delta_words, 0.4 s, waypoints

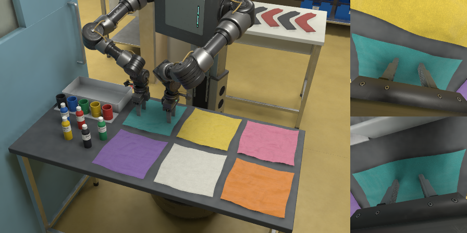R -157 1126 1526, 0 100 0, 34 0 94, 51. L -5 1126 1470, 0 100 0, -34 0 -94, 50. Base. Camera 1142, 1 61 80, 100 -1 0

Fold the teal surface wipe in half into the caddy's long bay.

R down 3 close 3 L down 3 B500500500
